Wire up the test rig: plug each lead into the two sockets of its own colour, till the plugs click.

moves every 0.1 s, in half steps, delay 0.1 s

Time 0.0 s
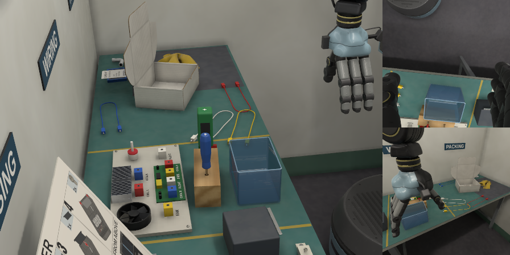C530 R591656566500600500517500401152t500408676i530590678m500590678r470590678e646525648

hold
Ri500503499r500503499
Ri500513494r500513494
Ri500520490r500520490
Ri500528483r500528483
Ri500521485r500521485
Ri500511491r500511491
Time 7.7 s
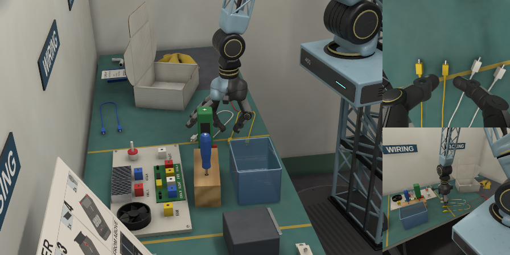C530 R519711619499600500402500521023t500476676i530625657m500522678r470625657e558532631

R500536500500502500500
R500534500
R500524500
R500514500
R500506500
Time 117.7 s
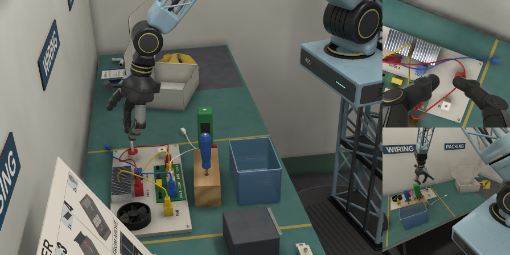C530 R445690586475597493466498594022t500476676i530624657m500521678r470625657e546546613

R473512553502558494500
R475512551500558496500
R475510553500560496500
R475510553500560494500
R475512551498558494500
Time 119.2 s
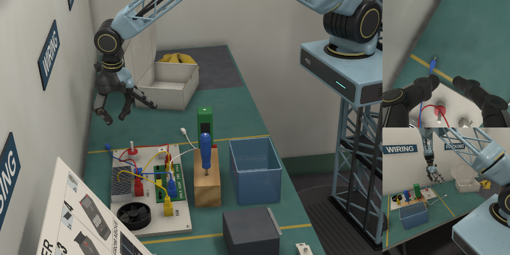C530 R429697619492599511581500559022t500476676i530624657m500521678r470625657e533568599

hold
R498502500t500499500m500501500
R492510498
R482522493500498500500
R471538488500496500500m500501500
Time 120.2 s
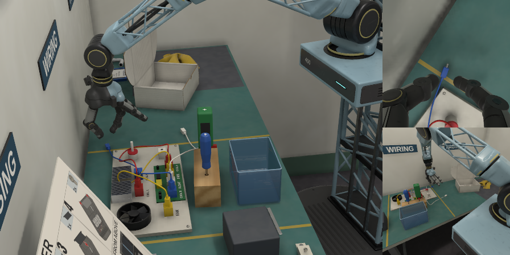C530 R421707616492599511579500561024t500475676i530624657m500523678r470625657e525579598

hold
hold
R502508500
R502520498
R502530498
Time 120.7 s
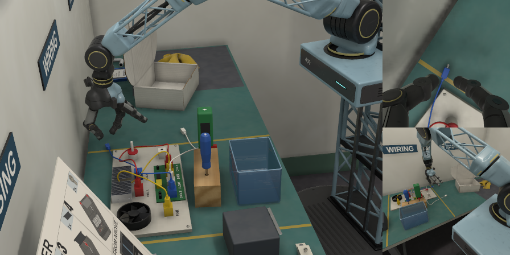C530 R421709616491599511579500562024t500475676i530624657m500523678r470625657e525579598

R500536498
R500536498
R500532500
R502524500
R502516500t500503500m500497500
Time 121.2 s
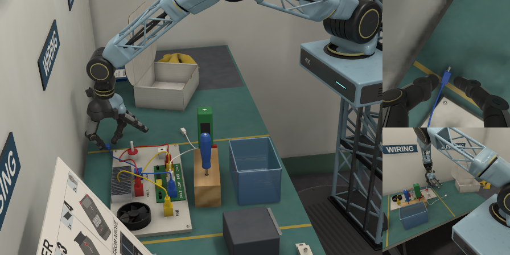C530 R421718616491599511579500562024t500475676i530624657m500523678r470625657e522585597

R500508500t500506500m500494500
hold
R500504500t500506500m500494500
Rt500506500m500494500
R502506502t500506500m500494500
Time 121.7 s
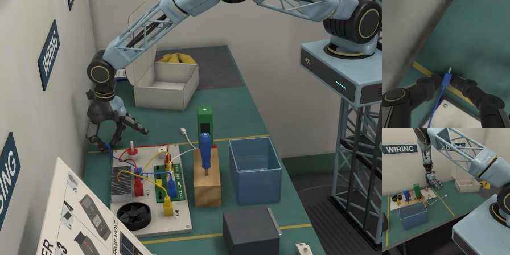C530 R421719615491599511579501562012t500481677i530624657m500516679r470625657e522585597

Rt500503499i500500501m500495498
R502508502t500507497i500498502m500490495r500497503
Rt500510495i500493506m500485493r500493506
Ri500493506r500491507
Rt500511496i500492506m500486494r500492506
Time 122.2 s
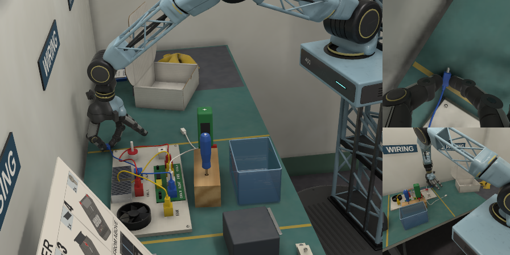C530 R421719615490599510579501562009t500482676i530621660m500514678r470620661e522585597

Ri500492506r500492506
Ri500492506r500492505
R504504502i500492505r500492505
R506494500i500492505r500492505
R508476500502502498500i500492505r500492505
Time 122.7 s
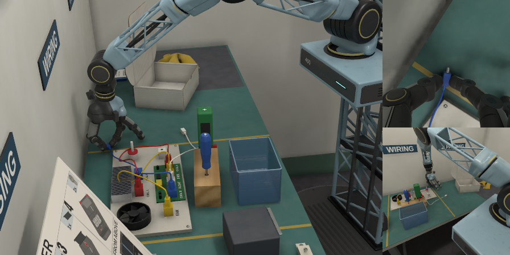C530 R421719616491599510579501562008t500483676i530609669m500514678r470607670e522585597

R516448499502506500500i500492505m500485494r500492505
R528426497504508502500t500508497i500492504m500487495r500494503
R542414498504508502500t500505498i500494503m500492497
R550412497504508502500i500497501r500500499
R556416495504508500500t500506498m500491496r500499500
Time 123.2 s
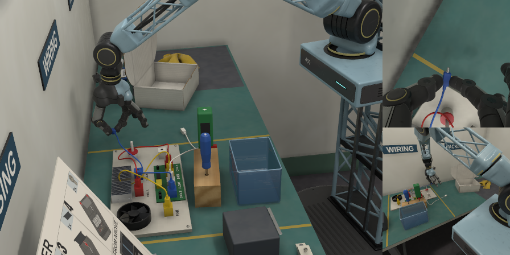C530 R428703615490599513582501557009t500483676i530598675m500515678r470598675e531574595

R563422491504508500500t500507498i500498501m500489496r500498501
R573440482504508500500t500508497m500487495r500497501
R581462474504508500500t500509497i500498501m500486495
R582500464504508500500t500510496m500485493
R578534456504508500500
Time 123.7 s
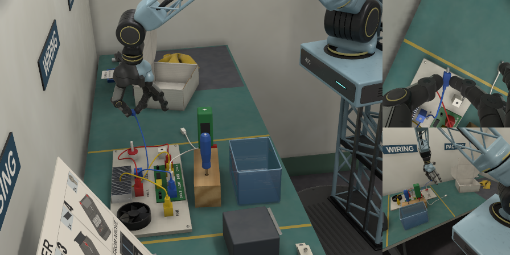C530 R447687611489598517586501551008t500483676i530596676m500514678r470595676e550558589

R568556455506508500500t500508497i500499500m500487495r500499501
R560562459506508500500t500509496m500486494
R548560466504508500500t500508497m500487495
R533552476502506502500t500509497m500485494
R519538487
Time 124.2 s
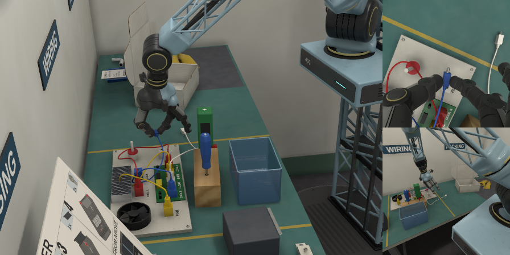C530 R463702600489597521589500545008t500483676i530594676m500515678r470594677e560561577

R510524495500502500500t500506498m500489496
R502512500t500504499i500501500m500493498r500502499
R500504500i500504498r500504498
Ri500505498m500492497r500506497
Ri500505498r500506497
